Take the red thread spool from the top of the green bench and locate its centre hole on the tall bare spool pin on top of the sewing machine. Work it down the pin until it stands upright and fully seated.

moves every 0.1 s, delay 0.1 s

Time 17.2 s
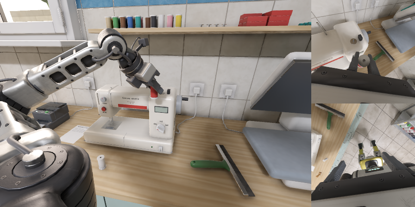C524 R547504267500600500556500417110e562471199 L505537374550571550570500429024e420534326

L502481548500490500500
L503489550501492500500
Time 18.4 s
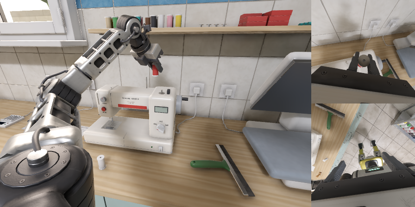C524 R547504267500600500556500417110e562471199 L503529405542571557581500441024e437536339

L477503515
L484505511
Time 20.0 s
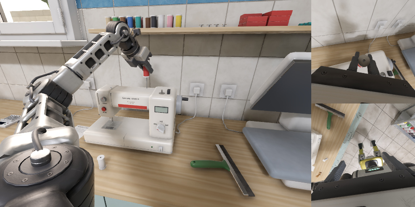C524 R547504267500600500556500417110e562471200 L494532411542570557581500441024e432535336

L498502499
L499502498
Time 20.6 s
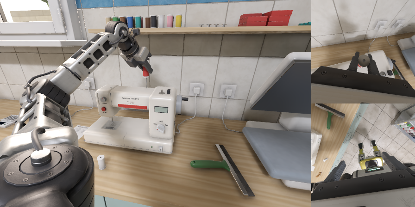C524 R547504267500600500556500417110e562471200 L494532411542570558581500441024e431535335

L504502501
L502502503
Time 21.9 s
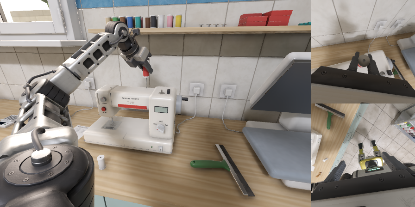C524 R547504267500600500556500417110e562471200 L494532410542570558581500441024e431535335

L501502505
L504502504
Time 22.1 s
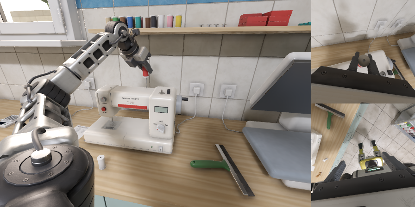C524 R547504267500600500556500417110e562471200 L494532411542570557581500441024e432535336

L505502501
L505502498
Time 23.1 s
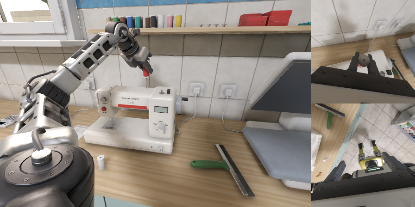C524 R547504267500600500556500417110e562471200 L494532410542570557581500441024e431535335

hold
hold
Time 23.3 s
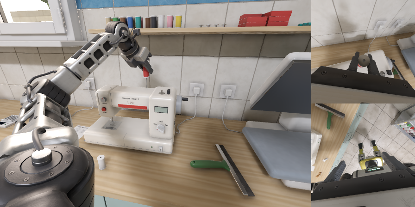C523 R547504267500600501556500417110e562471200 L494532411542570557581500441024e432535336

L502503505
L503502506
L502502506
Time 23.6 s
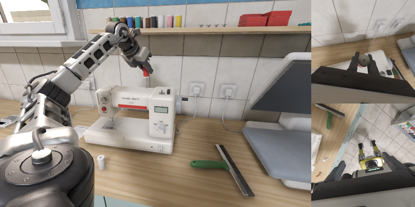C523 R547504267500600500556500417110e562471200 L494532411542570557581500441024e432535336

L498500503
L496499503
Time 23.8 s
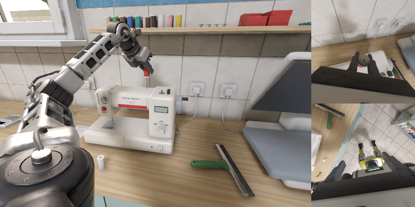C524 R547504267500600500556500417110e562471200 L495532411542571556581500441024e433535336

L495500501
L495500500
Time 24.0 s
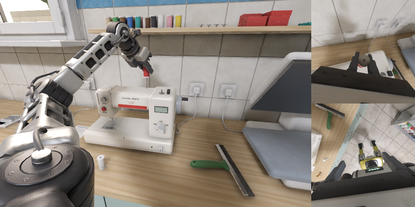C524 R547504267500600500556500417110e562471200 L494532412542571556581499441024e433535336

L495500498
L496500497
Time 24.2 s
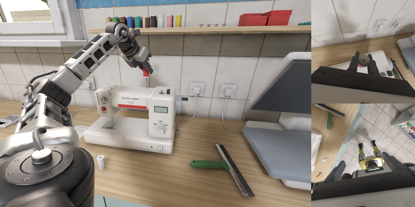C524 R547504267500600500556500417110e562471199 L494532411543570557580499441024e432535335

L498500495
L500500495
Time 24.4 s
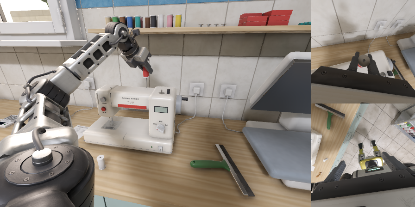C524 R547504267500600500556500417110e562471199 L494532411543570558581499441024e431535335

L502500496
L503500497
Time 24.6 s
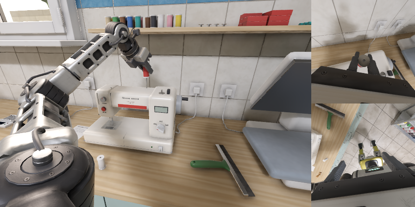C524 R547504267500600500556500417110e562471199 L494532410542570558581500441024e431535335

L505500498
L505499500
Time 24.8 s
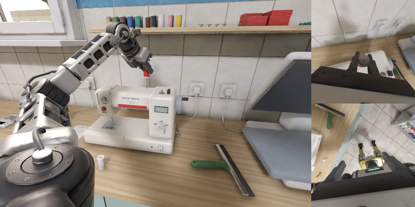C524 R547504267500600500556500417110e562471199 L494532410541570558581501441024e431535335

L505499501
L503499503
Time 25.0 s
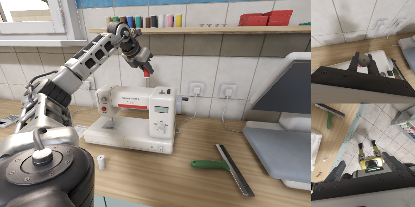C524 R547504267500600500556500417110e562471199 L495532411541571558581501441024e433535336

L502499504
L501500502
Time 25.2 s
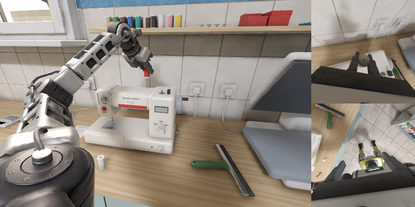C524 R547504267500600500556500417110e562471200 L495532411541571557581500441024e433535336

L499502499
hold
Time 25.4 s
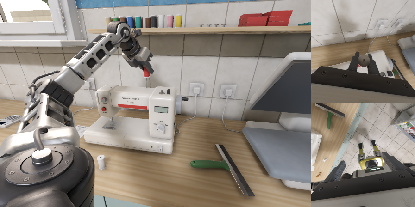C524 R547504267500600500556500417110e562471200 L495532411542571557581500441024e433535336

hold
hold
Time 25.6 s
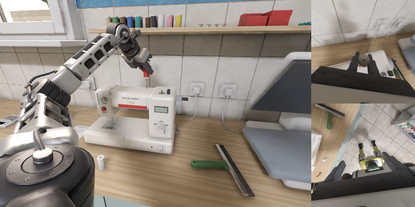C524 R547504267500600500556500417110e562471199 L494533411542571557581500441024e431535335

hold
L500510500
L500520500
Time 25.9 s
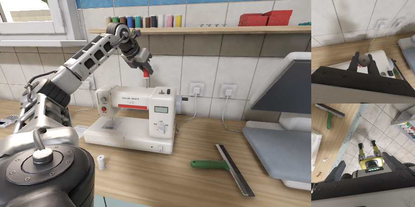C524 R547504267500600500556500417110e562471199 L494533411542571557581500441024e431535335

L500526500
L500525500e490500493
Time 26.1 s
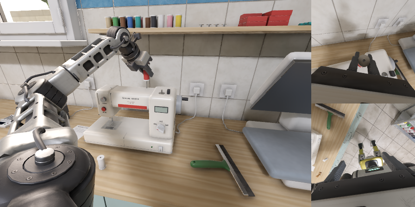C524 R547504267500600500556500417110e562471199 L494538411542570557581500441024e428534332

L500520500
L500512499
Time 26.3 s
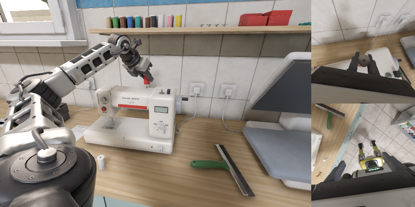C524 R547504267500600500556500417110e562471199 L494542411542571557581500441024e427534332

L499506499
L500503500
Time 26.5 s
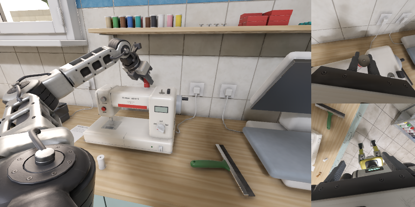C524 R547504267500600500556500417110e562471200 L494545411542570558581500441024e426534331

hold
hold
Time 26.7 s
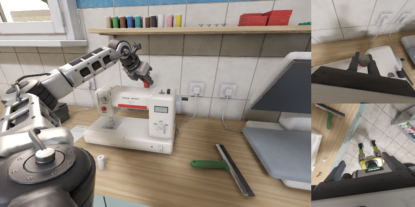C524 R547504267500600500556500417110e562471200 L494545411542570558581500441024e426534331

L500503500499500501526
hold
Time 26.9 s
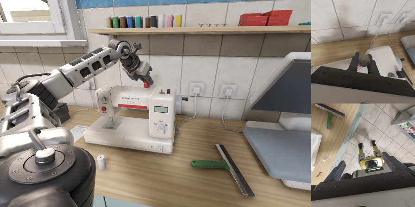C524 R547504267500600500556500417110e562471200 L494545411542570557581500441024e426534331

L500501500500500500500
hold
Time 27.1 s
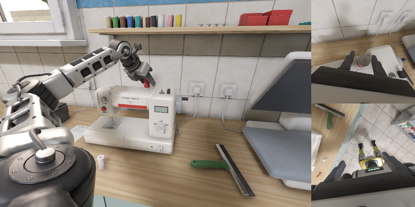C524 R547504267500600500556500417110e562471199 L494546411542571557581500441050e426534331

L499498499
L496491495
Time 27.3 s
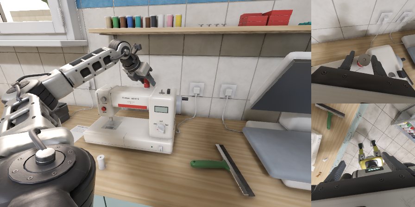C524 R547504267500600500556500417110e562471200 L494546411542571557581500441050e426534331

L492482490
L487471483
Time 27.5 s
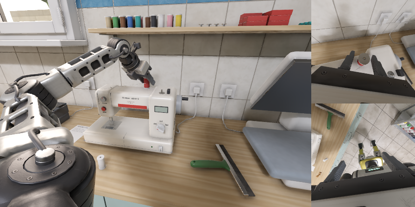C524 R547504267500600500556500417110e562471199 L493543409542571557581500441050e425534330

L484463478
L483460476
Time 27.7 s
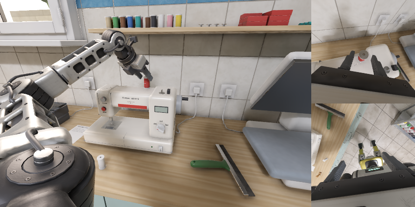C524 R547504267500600500556500417110e562471200 L489534404542571557581500441050e424533329

L484462477
L487471482
